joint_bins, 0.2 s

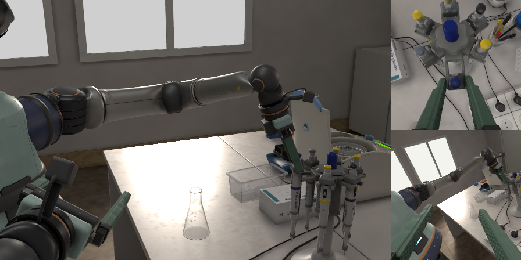R joints 49 35 -20 99 -46 84 -23, 383 -87 466, -30 95 -7, 87 24 -43, 80. L joints 80 65 -63 82 -112 91 43, 532 485 307, 32 19 -93, 51 -86 0, 32. Torso joints 386. Camera 760 -537 733, -42 85 -31, 90 43 -1

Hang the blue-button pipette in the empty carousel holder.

128 128 128 128 128 128 128 255 130 121 128 113 126 126 120 62 128
